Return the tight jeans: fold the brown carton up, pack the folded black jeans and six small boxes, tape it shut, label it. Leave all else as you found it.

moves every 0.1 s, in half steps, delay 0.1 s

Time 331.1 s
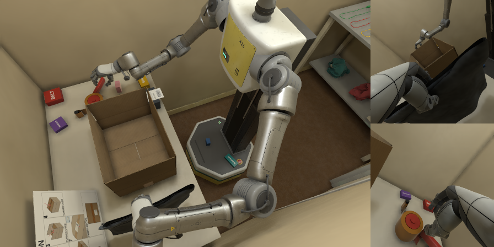C561 R386734444458591495410458488040t514522634i525578635m506579635r489580632e497719506 L470706276498600505537506407019t516465632i523430635m506430635r488430631e556670282

R501448504e493456495 L504442505t503466484e491454502
R501454504e495456497 L501450504t503466484e491456502
R501462504e496458495 L501456504t503466484e491460502
R503472503e501460494 L501466504t503466484e493464503
R503486503 L503480503t503466484
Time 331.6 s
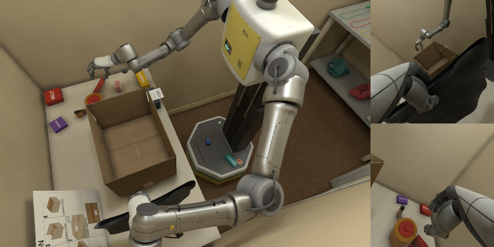C561 R386721445458591495410458488040t514522634i525578635m506579635r489580632e496708506 L470693276498600505537506407019t516465632i523430635m506430635r488430631e556658281

Lt503466484
Lt503466484
Lt503466484
Lt503466484
Lt503466484
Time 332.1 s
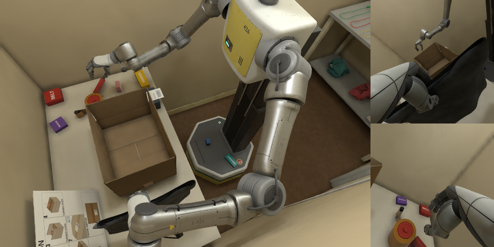C561 R386720444458591495410458488040t514522634i525578635m506579635r489580632e497705506 L470692276498600505537506407019t516465632i523430635m506430635r488430631e556656282

Lt502466484e480524516
Lt502466484e470544530
Lt502466484i500521492e464546535
Lt502466484e459542538
Lt502466484m500515494e455538539
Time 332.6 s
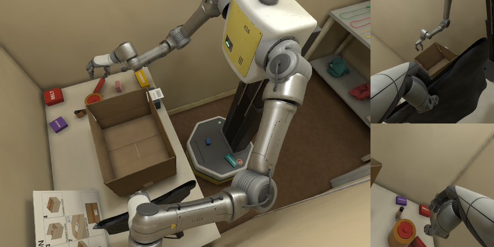C561 R387720445458591495410458488040t514522634i525578635m506579635r489580632e497705506 L470692276498600506538506407019t516465632i523430635m506430635r488430631e552663286

Lt502466484
Lt502466484i497520493
Lt503466484
Lt503466484
Lt503466484
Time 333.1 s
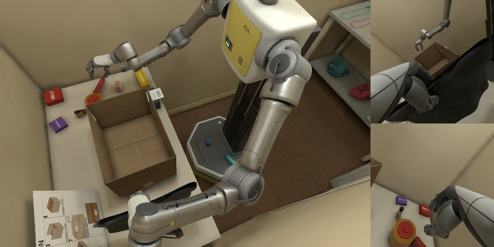C561 R386720444458591495410458488040t514522634i525578635m506579635r489580632e497705506 L470692276498600505537506407019t516465633i524430635m507430636r489430631e548669291

L501488504500498503500t503466484i498521492
L502466506504486505500t503466484e516494492
L505440506508472506500t503466484e537482475
L509426505509464508500t503466484m499515493e555474466
L511426507510464510500t503466484e558472466
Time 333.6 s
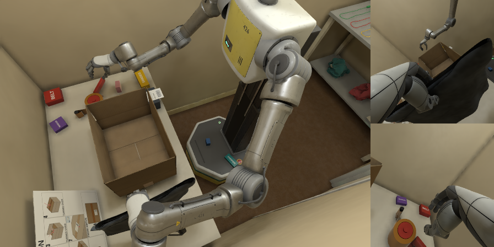C561 R386720444458591495410458488040t514522634i525578635m506579635r489580632e497705506 L470686276495600507547509412019t516465633i524430635m507430636r488430631e552667288

L509426508512464508500t503466484e546480478
L506426508513464510500t503466484e535494489
L505428509512464511500t503466484e532504495
L507432515510466512500t503466484
L508432522511466514500t503466484
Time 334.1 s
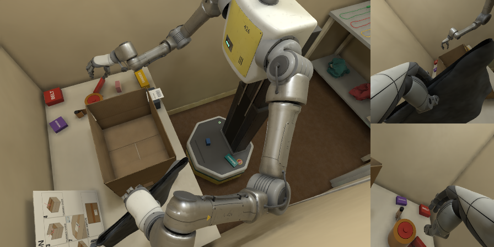C561 R386720445458591495410458488040t514522634i525578635m506579635r489580632e497705506 L471668277484598513572521433019t516465633i524430635m506430635r488430631e565664283

L507434528511466517500t503466484
L506438536510468518500t503466484
L504440543510470518500t503466484
L500444551508470519500t503466484
L498446561509470521500t503466484
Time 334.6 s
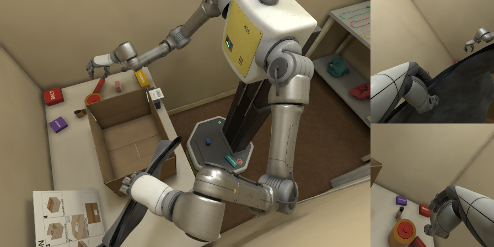C561 R387720445458591495410458488040t514522634i525578635m506579635r489580632e497705506 L471652285466593514584537460019t516465633i524430635m506430635r488430631e573669284

L494454575508474516500t503466484e486538524
L488466587506478513500t503466484
L481478590502484509500t503466484
L478488590502490506500t503466484
L478494590501494504500t503466484
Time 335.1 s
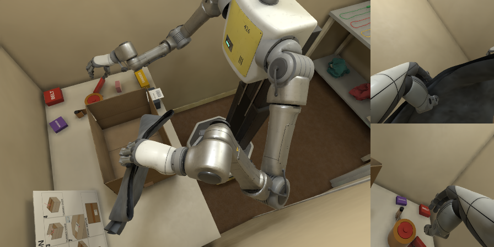C561 R387720445458591495410458488040t514522634i525578635m506579635r489580632e497705505 L467643304452587509585549482019t516465633i524430635m506430635r488430631e570677289

L478496590500496503500t503466484e443518528
L478494590501494502500t503466484e434514530
L478494590500494503500t503466484e434514533
L478494590500496503500t503466484
L478494590500496503500t503466484
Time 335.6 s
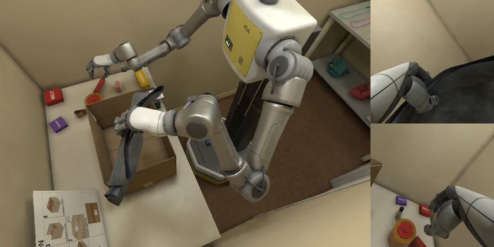C561 R386720445458591495410458488040t514522634i525578635m506579635r489580632e497705505 L460643327450586506585551488019t516465633i524430635m506430635r488430631e555681296

L478494587500494503500t503466484
L478494587500494503500t503466484
L479494589501494502500t503466484
L479494589501494502500t503466484
L478496587500494503500t503466484
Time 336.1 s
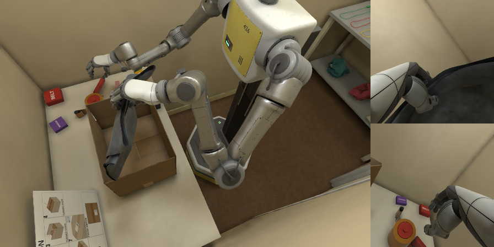C561 R386720445458591495410458488040t514522634i525578635m506579635r489580632e497705505 L453643350448585504585552493019t516465633i524431635m506430635r488430631e537682308

L480502583500494500500t503466484
L485522561499494493500t503466484
L491542536500496487500t503466484
L497556515500498484500t503466484
L503560503499498483500t503466484
